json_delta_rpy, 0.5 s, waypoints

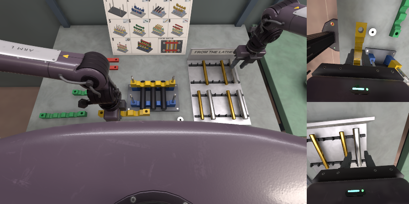R 553 -427 63, 0 0 -100, 1 -100 0, 38. L 293 144 88, 0 0 -100, 100 3 0, 22. Base. Head 0 68. Camera 113 -1 666, 37 0 -93, 0 -100 0

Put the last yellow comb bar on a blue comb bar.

{"right": {"position": {"x": -0.5, "y": -0.2, "z": 0.1}, "rotation": {"roll": 0.2, "pitch": -0.2, "yaw": -0.3}}, "left": {"position": {"x": 49.9, "y": -80.0, "z": 60.0}, "rotation": {"roll": -0.1, "pitch": -0.1, "yaw": 0.5}, "grip": 0.00}, "base": {"forward": 0.1, "left": 0.0, "turn_left": 0.0}}
